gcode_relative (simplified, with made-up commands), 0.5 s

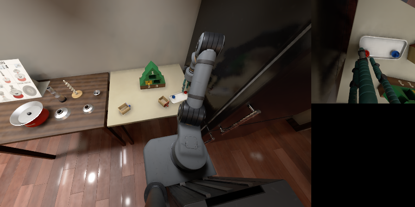R 547 -209 839, 0 1 -100, -87 50 1, 46. Camera 9 156 1542, 54 -10 -84, -18 -98 0

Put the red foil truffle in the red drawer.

G91 G1 X0.0 Y-0.1 Z-7.6 A0.0 B0.0 C0.0 S31.0
